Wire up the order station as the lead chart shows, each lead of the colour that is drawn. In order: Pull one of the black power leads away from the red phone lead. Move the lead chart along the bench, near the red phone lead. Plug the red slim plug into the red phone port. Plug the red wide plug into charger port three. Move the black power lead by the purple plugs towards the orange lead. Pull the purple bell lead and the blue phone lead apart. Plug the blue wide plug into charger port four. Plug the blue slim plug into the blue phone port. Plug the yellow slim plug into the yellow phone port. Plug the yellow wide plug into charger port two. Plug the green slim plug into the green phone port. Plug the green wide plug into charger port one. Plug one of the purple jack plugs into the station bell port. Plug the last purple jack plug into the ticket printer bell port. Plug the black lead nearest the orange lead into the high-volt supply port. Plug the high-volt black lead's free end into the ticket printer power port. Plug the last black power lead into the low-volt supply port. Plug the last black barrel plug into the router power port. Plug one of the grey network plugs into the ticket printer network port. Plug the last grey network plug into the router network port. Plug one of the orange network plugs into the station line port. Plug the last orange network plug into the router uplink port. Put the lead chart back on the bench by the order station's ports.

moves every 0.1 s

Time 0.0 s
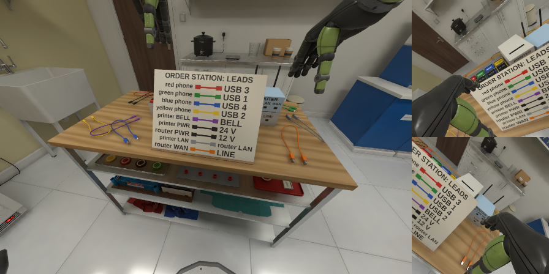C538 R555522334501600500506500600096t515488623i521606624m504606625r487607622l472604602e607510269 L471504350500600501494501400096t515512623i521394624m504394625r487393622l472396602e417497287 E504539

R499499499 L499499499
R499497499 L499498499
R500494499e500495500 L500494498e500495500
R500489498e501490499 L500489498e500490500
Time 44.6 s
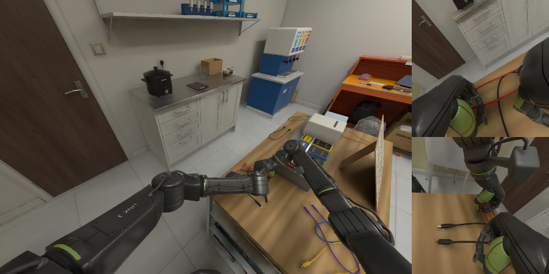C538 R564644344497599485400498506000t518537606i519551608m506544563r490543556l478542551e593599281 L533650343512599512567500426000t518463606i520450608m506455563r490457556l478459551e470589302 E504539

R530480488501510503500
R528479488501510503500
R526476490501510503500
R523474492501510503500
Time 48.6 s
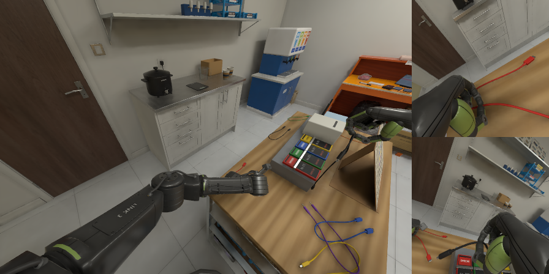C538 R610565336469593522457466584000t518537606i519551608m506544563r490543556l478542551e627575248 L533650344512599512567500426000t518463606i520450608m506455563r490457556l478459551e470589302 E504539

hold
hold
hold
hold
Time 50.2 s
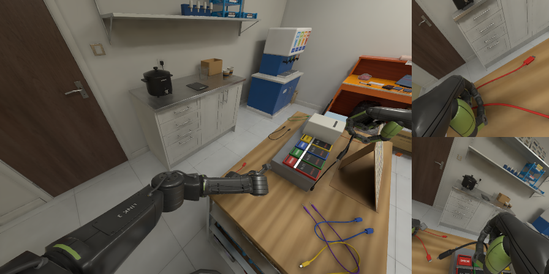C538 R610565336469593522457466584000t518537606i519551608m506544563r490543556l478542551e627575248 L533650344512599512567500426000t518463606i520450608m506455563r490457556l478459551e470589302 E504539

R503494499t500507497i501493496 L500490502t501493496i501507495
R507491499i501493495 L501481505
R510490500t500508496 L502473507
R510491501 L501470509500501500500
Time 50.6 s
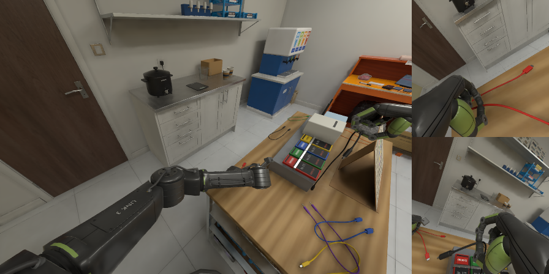C538 R614562337469593522457466584000t518537606i524549607m506544563r490543556l478542551e627573250 L534641346513599511567500426000t518463606i520450608m506455563r490457556l478459551e470586304 E504539

R510491503501501500500i497494496 L502470510500502500500m500500499
R510493505 L502472511500503500500
R509495506500501500500 L503474512500504500500r500500499
R509497507500502500500t501507497 L503477513500505500500
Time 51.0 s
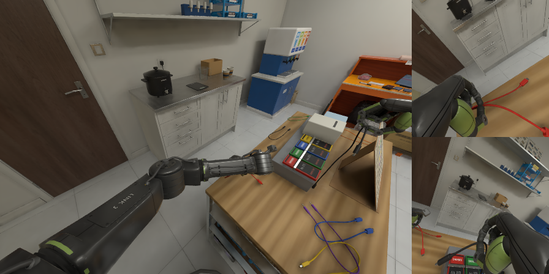C538 R619560339469593522459466584000t517538606i521550607m506544563r490543556l478542551e626570254 L535630352513599511563500423000t518463606i520450608m506455562r490457556l478459551e470580306 E504539

R509498508500503500500i500493496 L504478513500507499500
R509498509 L505479513500508499500
R509498509500502499500 L504479514501508500500e502484504
R509498509500502499500 L505480514501508500500e505478505
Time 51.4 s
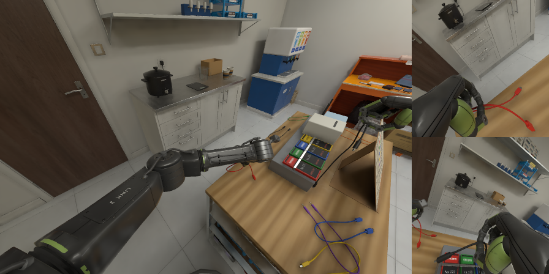C538 R624560344470593523462466586000t517537606i521550607m506544563r490543556l478542551e625569258 L538621358514599509554500416000t518463606i520450608m506455562r490457556l478459551e470574308 E504539

R509498508500503500500 L504480514500508500500e503479504
R508498508 L504480514500508499500e504483503
R508498508501502499500 L503482512500507499500
R507498507501502499500 L502485509500505500500
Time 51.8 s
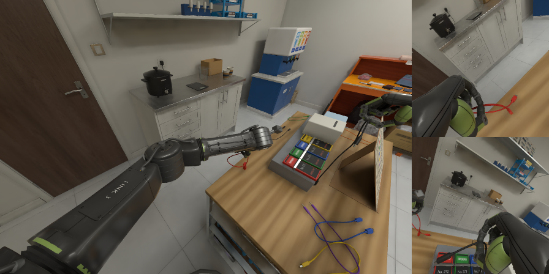C538 R629560348471593525464466587000t517537606i521550607m506544563r490543556l478542551e624567263 L540614364515599507544500410000t518463606i520450608m506455562r490457556l478459551e470566310 E504539

R504498503 L501491504500503500500
R500498500
L499498499
hold
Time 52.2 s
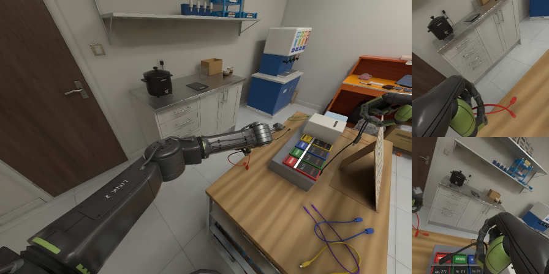C538 R629560349471593525465466587000t517537606i521550607m506544563r490543556l478542551e623566264 L540613365515599507543500410000t518463606i520450608m506455562r490457556l478459551e471565310 E504539

hold
hold
hold
hold
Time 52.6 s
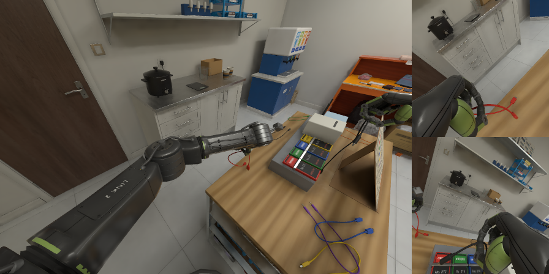C538 R629560349471593525465466587000t517537606i521550607m506544563r490543556l478542551e623566264 L540613365515599507543500410000t518463606i520450608m506455562r490457556l478459551e471565310 E504539

hold
hold
hold
hold
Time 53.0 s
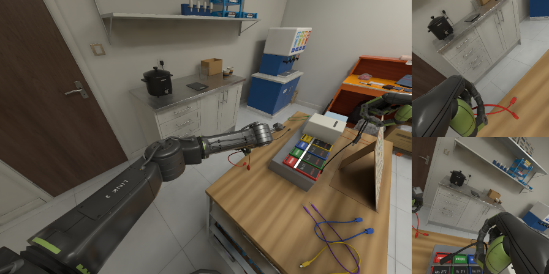C538 R629560349471593525465466587000t517537606i521550607m506544563r490543556l478542551e623566264 L540613365515599507543500410000t518463606i520450608m506455562r490457556l478459551e471565310 E504539

hold
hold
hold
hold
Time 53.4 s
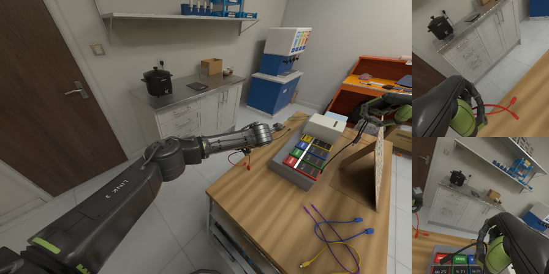C538 R629560349471593525465466587000t517537606i521550607m506544563r490543556l478542551e623566264 L540613365515599507543500410000t518463606i520450608m506455562r490457556l478459551e471565310 E504539

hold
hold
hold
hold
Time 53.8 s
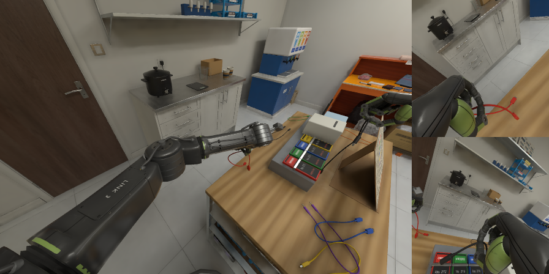C538 R629560349471593525465466587000t517537606i521550607m506544563r490543556l478542551e623566264 L540613365515599507543500410000t518463606i520450608m506455562r490457556l478459551e471565310 E504539

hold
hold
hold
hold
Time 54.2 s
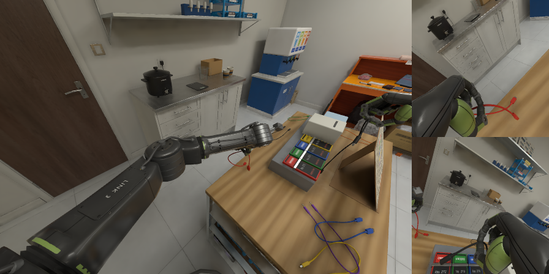C538 R629560349471593525465466587000t517537606i521550607m506544563r490543556l478542551e623566264 L540613365515599507543500410000t518463606i520450608m506455562r490457556l478459551e471565310 E504539

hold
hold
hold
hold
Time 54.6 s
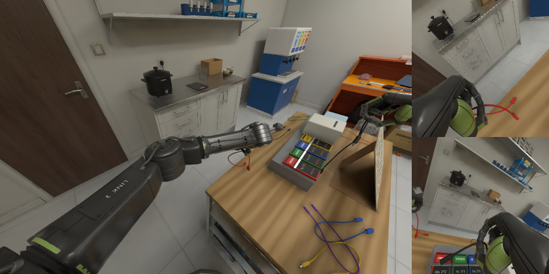C538 R629560349471593525465466587000t517537606i521550607m506544563r490543556l478542551e623566264 L540613365515599507543500410000t518463606i520450608m506455562r490457556l478459551e471565310 E504539

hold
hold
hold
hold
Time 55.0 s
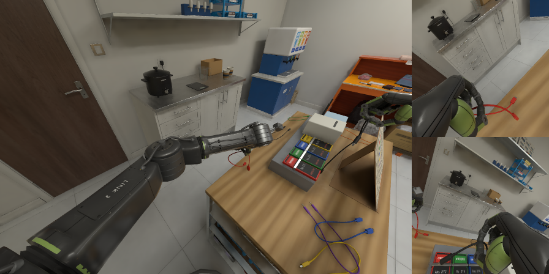C538 R629560349471593525465466587000t517537606i521550607m506544563r490543556l478542551e623566264 L540613365515599507543500410000t518463606i520450608m506455562r490457556l478459551e471565310 E504539

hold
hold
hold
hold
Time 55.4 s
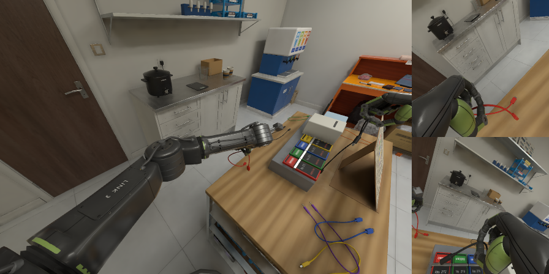C538 R629560349471593525465466587000t517537606i521550607m506544563r490543556l478542551e623566264 L540613365515599507543500410000t518463606i520450608m506455562r490457556l478459551e471565310 E504539

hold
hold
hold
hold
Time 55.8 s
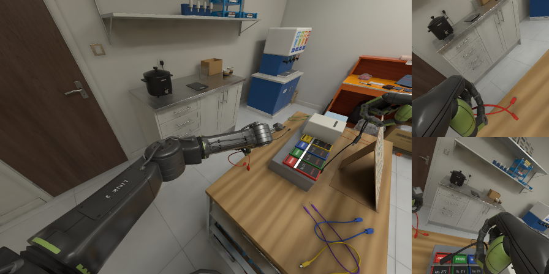C538 R629560349471593525465466587000t517537606i521550607m506544563r490543556l478542551e623566264 L540613365515599507543500410000t518463606i520450608m506455562r490457556l478459551e471565310 E504539

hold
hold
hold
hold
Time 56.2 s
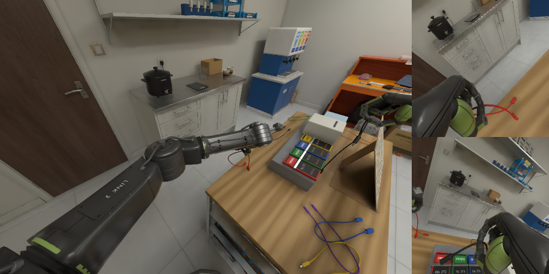C538 R629560349471593525465466587000t517537606i521550607m506544563r490543556l478542551e623566264 L540613365515599507543500410000t518463606i520450608m506455562r490457556l478459551e471565310 E504539

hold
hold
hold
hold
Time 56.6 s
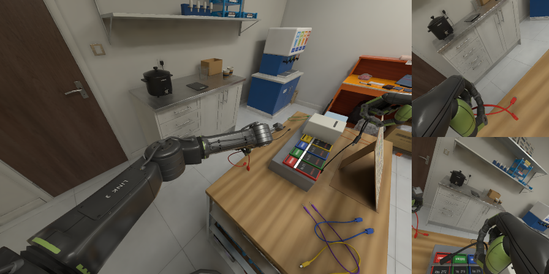C538 R629560349471593525465466587000t517537606i521550607m506544563r490543556l478542551e623566264 L540613365515599507543500410000t518463606i520450608m506455562r490457556l478459551e471565310 E504539

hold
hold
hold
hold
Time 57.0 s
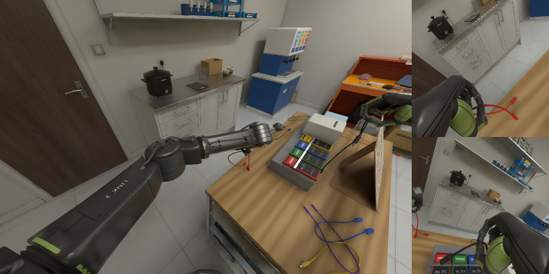C538 R629560349471593525465466587000t517537606i521550607m506544563r490543556l478542551e623566264 L540613365515599507543500410000t518463606i520450608m506455562r490457556l478459551e471565310 E504539

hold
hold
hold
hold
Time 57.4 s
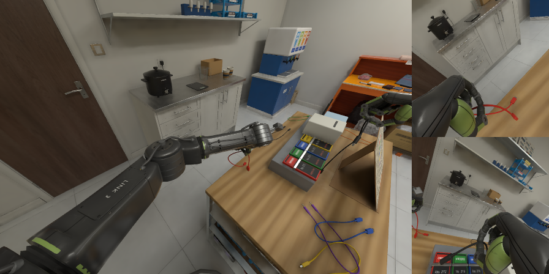C538 R629560349471593525465466587000t517537606i521550607m506544563r490543556l478542551e623566264 L540613365515599507543500410000t518463606i520450608m506455562r490457556l478459551e471565310 E504539

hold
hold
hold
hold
